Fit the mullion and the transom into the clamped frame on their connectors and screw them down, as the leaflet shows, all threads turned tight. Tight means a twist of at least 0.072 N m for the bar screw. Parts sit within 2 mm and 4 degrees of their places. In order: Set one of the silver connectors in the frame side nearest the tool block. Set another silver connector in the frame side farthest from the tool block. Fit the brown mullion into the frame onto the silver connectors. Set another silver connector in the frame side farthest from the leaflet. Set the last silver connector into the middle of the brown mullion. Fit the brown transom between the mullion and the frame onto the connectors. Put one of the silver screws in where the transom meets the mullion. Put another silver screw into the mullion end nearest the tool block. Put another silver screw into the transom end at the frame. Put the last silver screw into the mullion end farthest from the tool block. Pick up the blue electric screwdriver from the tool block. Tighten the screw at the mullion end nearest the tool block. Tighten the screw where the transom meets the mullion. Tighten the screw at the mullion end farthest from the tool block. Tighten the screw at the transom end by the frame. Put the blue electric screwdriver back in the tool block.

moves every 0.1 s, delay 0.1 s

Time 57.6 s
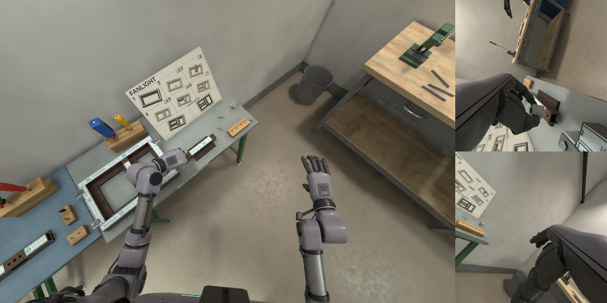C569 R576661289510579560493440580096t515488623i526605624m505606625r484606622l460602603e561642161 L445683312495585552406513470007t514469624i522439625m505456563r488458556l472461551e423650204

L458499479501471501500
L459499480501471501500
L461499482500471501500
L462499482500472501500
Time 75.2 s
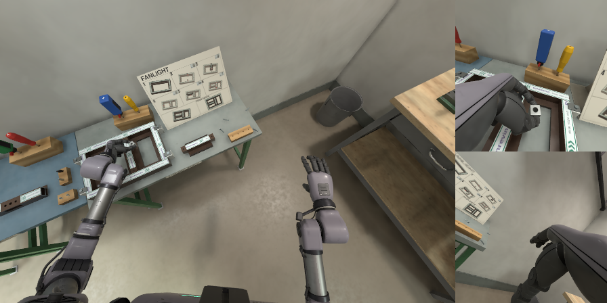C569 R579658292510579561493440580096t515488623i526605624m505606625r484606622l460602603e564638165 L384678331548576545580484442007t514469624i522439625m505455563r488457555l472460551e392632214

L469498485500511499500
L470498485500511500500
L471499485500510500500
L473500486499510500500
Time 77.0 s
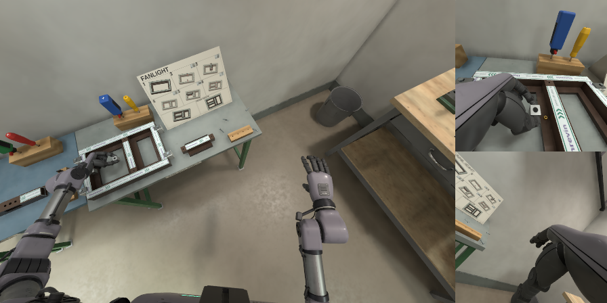C569 R579658292510579561493440580096t515488623i526605624m505606625r484606622l460602603e563638165 L361691319559576529560484421007t514469624i522439625m505455563r488457555l472460551e376616216

hold
hold
L504502502
L510504505500499500500
L515506507500498500500
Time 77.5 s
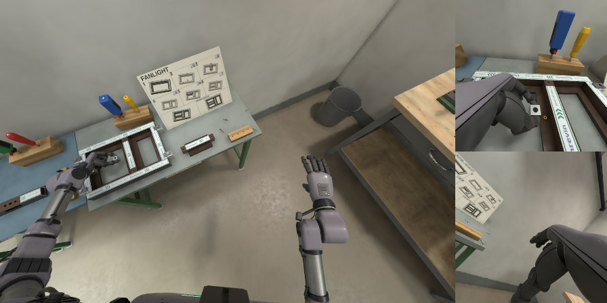C569 R578658292510579561493440580096t515488623i526605624m505606625r484606622l460602603e563638165 L362692319559576529560484421007t514469624i522439625m505455563r488457555l472460551e376617217

L515507508500498500500
L512507507
L508505504
L503503501
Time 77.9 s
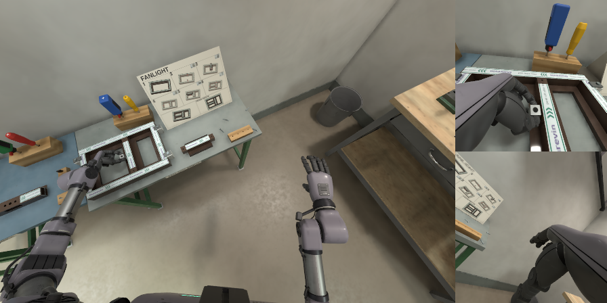C569 R579658292511579561493440580096t515488623i526605624m505606625r484606622l460602603e563639165 L368694322558576530561484423007t514469624i522439625m505455563r488457555l472460551e381622218

L501501500
hold
L500500500
hold
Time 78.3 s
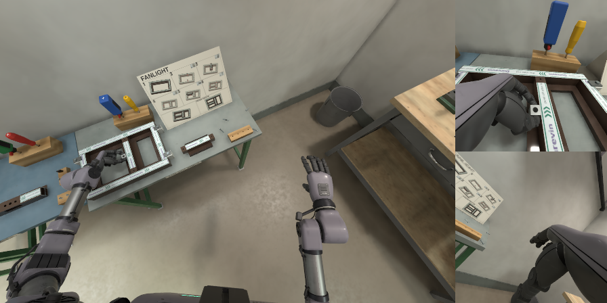C569 R579658292510579561493440580096t515488623i526605624m505606625r484606622l460602603e563639165 L369695323558576530561484423007t514469624i522439625m505455563r488457555l472460551e382623218

L500501500
L499503500
L499504500
L500505500
L500504500
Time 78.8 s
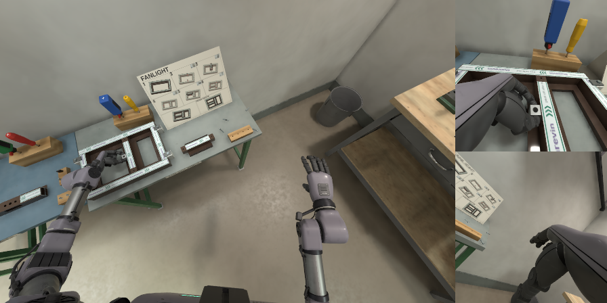C569 R579658292510579561493440580096t515488623i526605624m505606625r484606622l460602603e563638165 L369697323558576530561484423007t514469624i522439625m505455563r488457555l472460551e383624218

L499503500
hold
hold
hold
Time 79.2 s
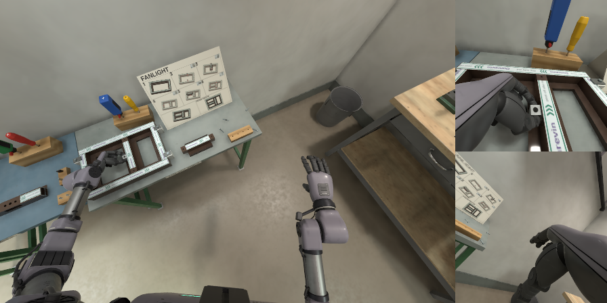C569 R579658292510579561493440580096t515488623i526605624m505606625r484606622l460602603e563639165 L369698323558576530561484423007t515470624i522439625m505455563r488457555l472460551e383624219

L500501500t502493498i499507498
Lt500501500i500501500
Li500499500
hold
Lt500500499i500499500
Lt500501500i500499500
Lt500505500i500495500m500500501
L500499500t500507501i501492500m500501505r500502505l500501504
L498494499t500505500m500502507r500501505
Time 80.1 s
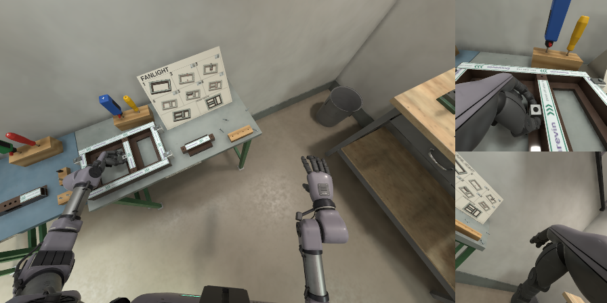C569 R579658292510579561493440580096t515488623i526605624m505606625r484606622l460602603e563639165 L369698323558576530561484423014t515474624i522435626m505456564r488457556l472460551e384625219

L495489498m500501507r500501505l500501505
L490484496i500499500m500500506r500501505l500501504
L487480493r500501505l500501504
L480475490r500501504
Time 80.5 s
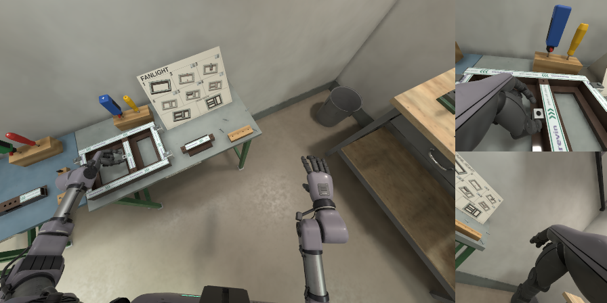C569 R579658292510579561493440580096t515488623i526605624m505606625r484606622l460602603e563639165 L366692321558576530561484423020t515478624i523429626m505457573r489459563l473462557e380621217

L476473488
L478476489m500500501l500500501
L483482492
L491490496
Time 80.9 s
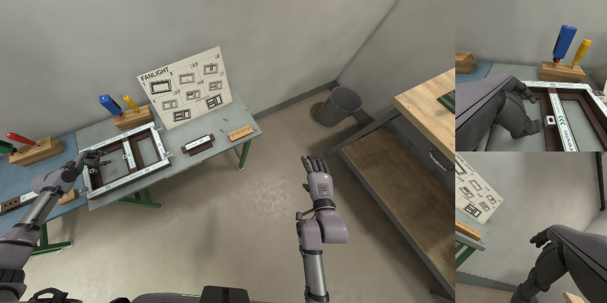C569 R578658292510579561493440580096t515488623i526605624m505606625r484606622l460602603e564638165 L356682317558576530562484423020t515478624i523429626m505457574r489460566l473462559e369607213

hold
hold
hold
hold
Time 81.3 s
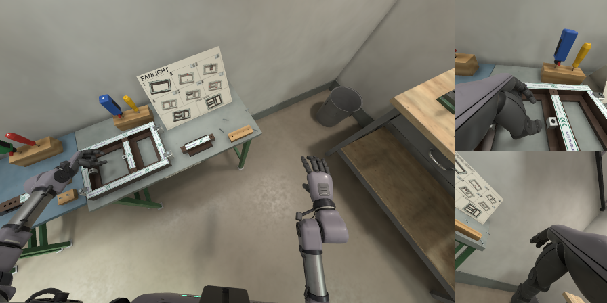C569 R578658292510579561493440580096t515488623i526605624m505606625r484606622l460602603e563638165 L355680316558576530561484423020t515478624i523429626m505457574r489460566l473462560e367603213

Lt500504501i500495501m500500504r500500501
Lt500514502i502484502m500496520r500502513l501502505
Lt500525501i502474501m500475542r500493537l500500526
Lt501528498i502475498m500451543r497456553l496475546
Lt501521497i502482496m500444527r495439541l489444539
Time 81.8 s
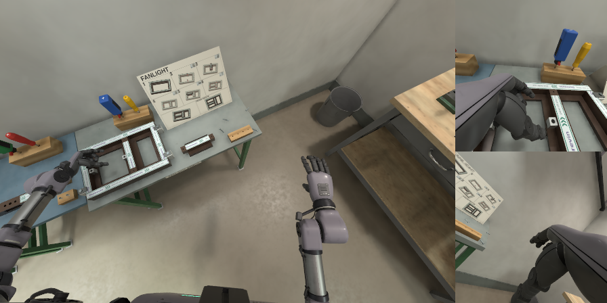C569 R579658292510579561493440580096t515488623i526605624m505606625r484606622l460602603e563638165 L355680316558576530561484423056t514497626i525407628m505444609r489459594l474465578e367603213

Lm500467508r496450516l488442516
Lt500504499m500482500r498477500
Lr499488498l497486495
L502500500t500498501i500499500m500503500r500497499l502510503
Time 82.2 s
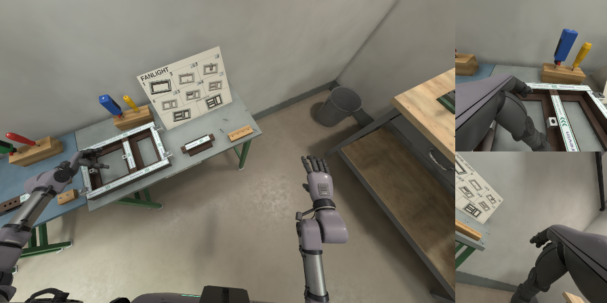C569 R579658292510579561493440580096t515488623i526605624m505606625r484606622l460602603e563638165 L355680316558576530561484423096t515512623i525399626m505397625r485401623l462404606e367603213

L512499503t500495501i500503500m500510500r500504499l503516504
L525499506501501501500t500492501i499506500m500512500r501509499
L539499509501503502500t500490501i499509499m500511500r501510500l502507501
L547498511501503502500t500489500i499509499m500511500r501510500l501505500
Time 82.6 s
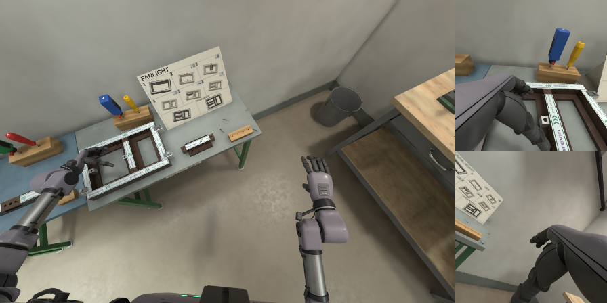C569 R578658292510579561493440580096t515488623i526605624m505606625r484606622l460602603e563639165 L362680318558576530561485422087t515507624i525404626m505406625r485404622l465418609e368605212

L549497512501503502500t500492499i499509499m500511500r501511500l501504500
L551497513501503503500t500495499i499510500m500511500r501511500
L553497514502503503500t500494500i499510500m500505500r501511500
L554498513502503502500t500491500i499506500m500505500r500505500
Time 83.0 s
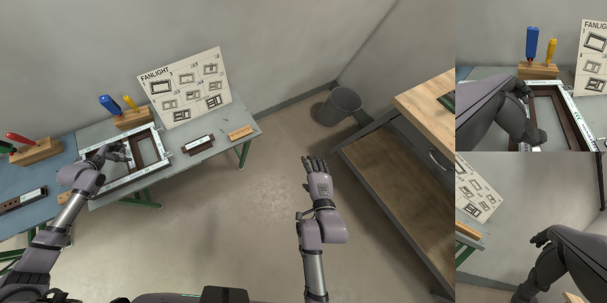C569 R578658292511579560493440580096t515488623i526605624m505606625r484606622l460602603e563639165 L384679323556578528558488419062t515496624i524417625m505420625r486418622l466422609e377617209

L556497513501504502500t500489500i500505500r500504500
L560497515501504503500t500499500i500502500m500501500
L560497516502504503500t500495500i500506500m500503500r500501500
L561497516502504503500t500498500i500501500m500501500
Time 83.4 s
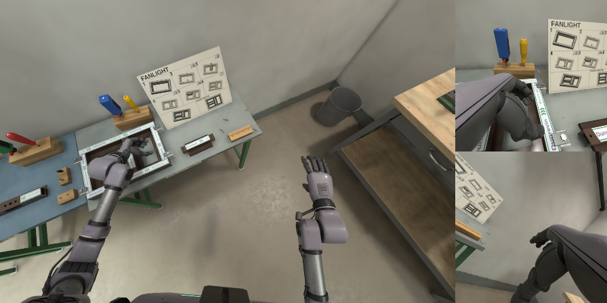C569 R578658292511579560493440580096t515488623i526605624m505606625r484606622l460602603e563639165 L410678329554580527554492416050t515488625i523423625m505423625r487423622l466423609e395634212

L559497515501504503500t500498500
L561497515501504503500t500493499i500502500m500501500
L561497515502504502500t499498500i500500501m500499500
L560498515502504502500i500499500
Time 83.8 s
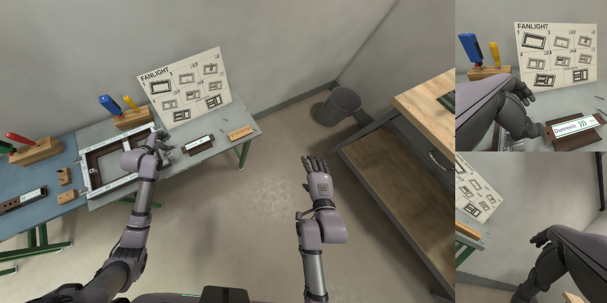C569 R578658292511579561493440580096t515488623i526605624m505606625r484606622l460602603e563639165 L436676336552582526549497413042t515482624i523425625m505425625r487423622l466423609e424646219

L554502514501504503500
L546506512501503502500
L528514507501502501500
L510519501
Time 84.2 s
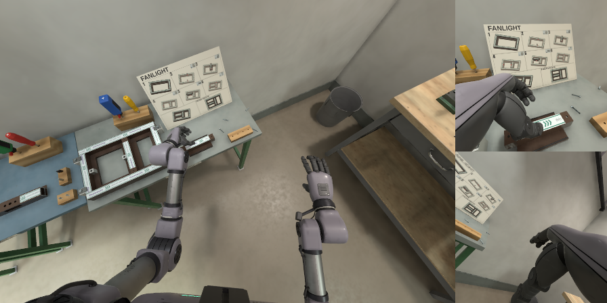C569 R579658292511579561493440580096t515488623i526605624m505606625r484606622l460602603e563639165 L459678341550583525544500410045t515483625i523423625m505424625r487423622l466423609e450647226

L500514499
hold
hold
L500500500
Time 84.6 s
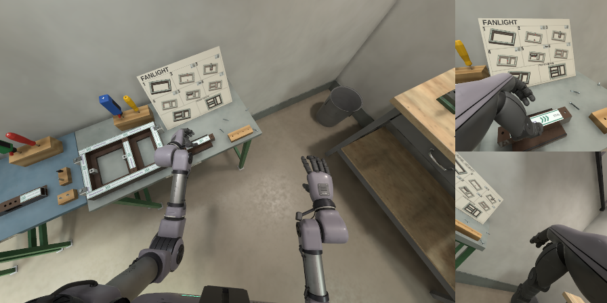C569 R579658292510579561493440580096t515488623i526605624m505606625r484606622l460602603e563639165 L459683341550583525544500410045t515483625i523423625m505424625r487423622l466423609e452647226

L500502500
L503507502
L505512503
L505516503
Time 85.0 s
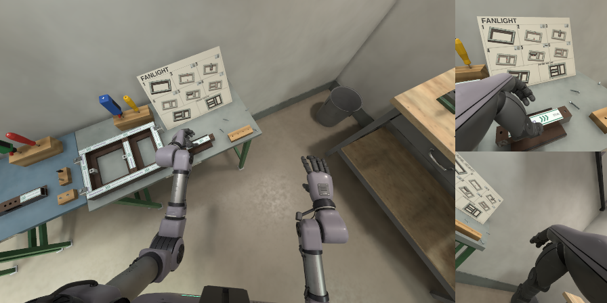C569 R578658292510579561493440580096t515488623i526605624m505606625r484606622l460602603e563638165 L460685342550583525544500410045t515483625i523423625m505424625r487423622l466423609e453647226

L503518502
L502519501
L502518501
L501515500
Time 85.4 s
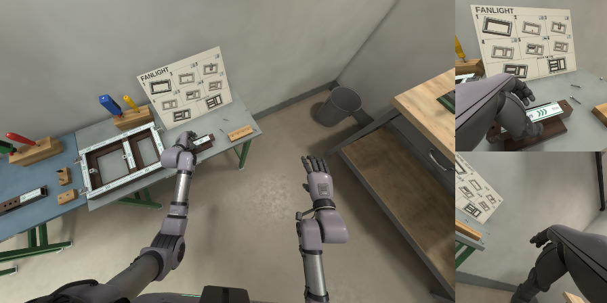C569 R579658292510579561493440580096t515488623i526605624m505606625r484606622l460602603e563638165 L462693342550583525544500410045t515483625i523423625m505424625r487423622l466423609e453646227

L500511500
L500507500
hold
hold
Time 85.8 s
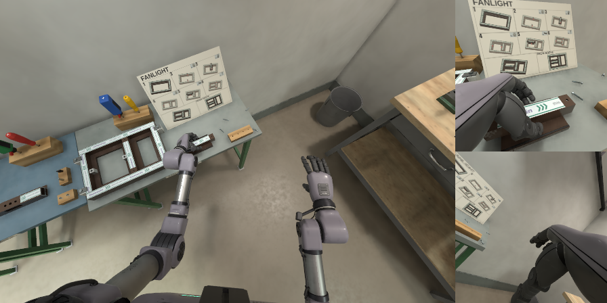C569 R579658292510579561493440580096t515488623i526605624m505606625r484606622l460602603e563639165 L462697343550583525544500410045t515483625i523423625m505424625r487423622l466423609e453646228

hold
Lt500496500i500503500m500503500r500504500l501503500
Lt500493500i499506500m500507500r501507500l501507500
Lt500490500i499509500m500510500r501510500l502509500
Lt500495500i499509500m500505500r500505500l501505500
Lt500496500i500504500m500505500r500505500l501505500
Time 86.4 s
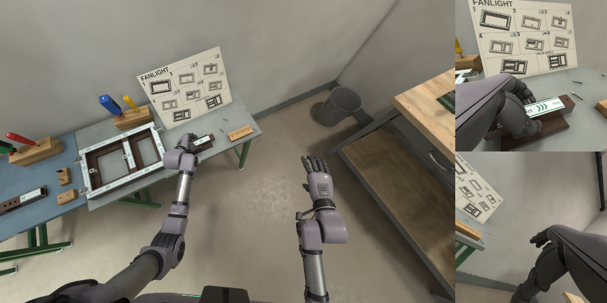C569 R579658292510579561493440580096t515488623i526605624m505606625r484606622l460602603e563638165 L462697343550583525544500410032t515477625i523429625m505430625r487430622l467429609e453646228

Lt500499500i500499500m500501500r500504500l501505500
Lt502483495i500507498m500504498r500505500l501505500
Lt504467488i499515495m500508497r500505498
Lt505460482i498520493m500510496r501507498l500503500
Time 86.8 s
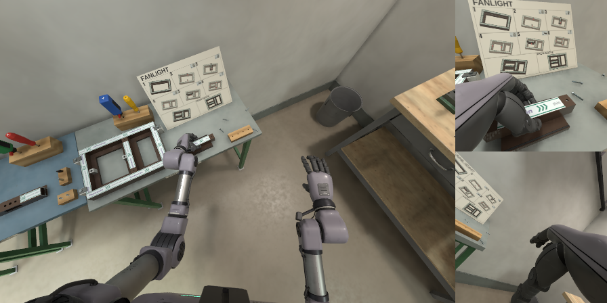C569 R579658292510579561493440580096t515488623i526605624m505606625r484606622l460602603e563639165 L462697343550583525544500410027t515475625i522433625m505433625r488434622l468435609e453646228

Lt504462483m500510496
L500491500i498520493m500512496r500506498l500503499
L500475500t503465485i498519494m500511497l500504499
L496460499t503468487i499518495m500510497l500503499
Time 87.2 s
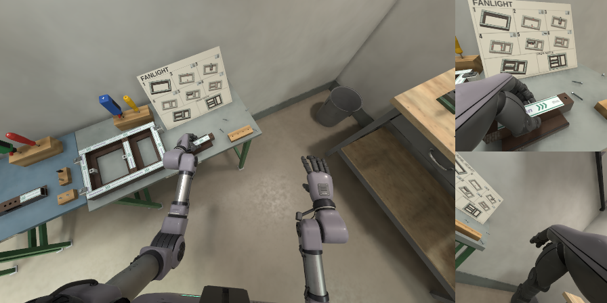C569 R579658292510579561493440580096t515488623i526605624m505606625r484606622l460602603e563639165 L462696342550583525544500410024t515472624i522433625m505434625r488435622l468436610e453646228

L490452498t502471489i499515496m500508497r500504499l500501500
L476459493499503499500t501476491i499513496m500507497r500503499l499500500
L459477487498506498500t501480494i499511497m500506498l499500500
L444490482498508498500t500483495i499509497m500505498r500502499l499500500
